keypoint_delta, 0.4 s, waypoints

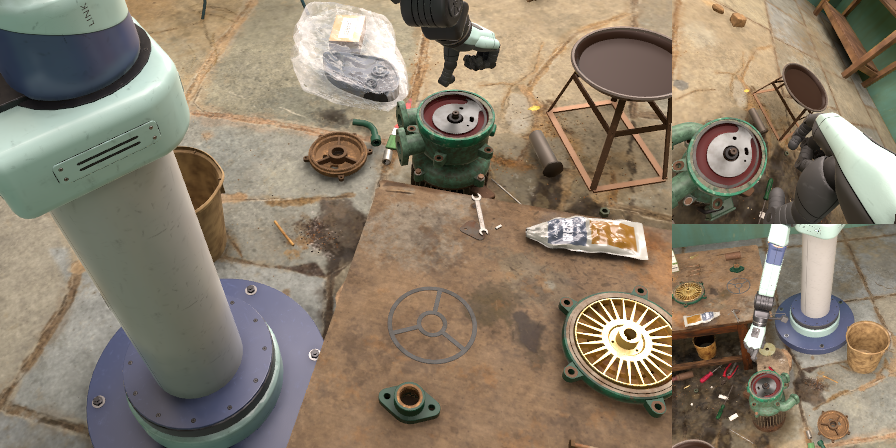R 186 736 949, 0 100 0, 75 0 66, 32, tips 16 15 108, 16 80 109, 6 44 74, -10 40 66, -21 39 60. Camera 1187, -5 77 64, 100 6 0

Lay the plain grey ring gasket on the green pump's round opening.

done
